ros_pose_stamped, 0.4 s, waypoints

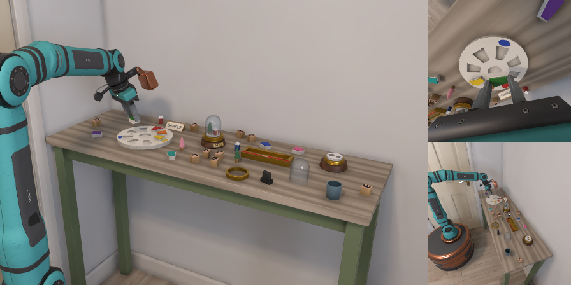R 674 30 96, 33 -16 -93, 45 89 1, 35. Camera -723 -836 662, 86 34 -38, 37 -93 1
pose: {position: {x: 0.6738, y: 0.0296, z: 0.0958}, orientation: {x: 0.231, y: 0.955, z: -0.037, w: 0.183}}
gripper: {position: 0.0351}

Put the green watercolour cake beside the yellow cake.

pose: {position: {x: 0.6470, y: -0.0353, z: 0.0571}, orientation: {x: 0.453, y: 0.871, z: -0.088, w: 0.167}}
gripper: {position: 0.0290}
